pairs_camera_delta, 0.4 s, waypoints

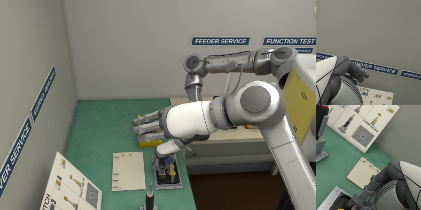R 20 284 1196, -11 82 56, -99 -2 -15, 10, tips 16 37 134, 26 63 135, 7 63 135, -11 47 60. L 11 36 625, -35 17 92, 91 -18 38, 104, tips 9 10 133, 25 -112 135, 7 -113 135, -11 -113 131. Camera 1776, 4 -82 -56

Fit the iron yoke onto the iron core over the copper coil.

R: position x=-1 y=+1 z=+2 rotation rx=-0.2 ry=+0.6 rz=-0.9 grip=-10 thumb thumb_x=-1 thumb_y=+17 thumb_z=-6 index index_x=-2 index_y=-8 index_z=-3 middle middle_x=+0 middle_y=-8 middle_z=-4 ring ring_x=+0 ring_y=-1 ring_z=+0 | L: position x=+0 y=+0 z=+0 rotation rx=-0.1 ry=+0.0 rz=+0.1
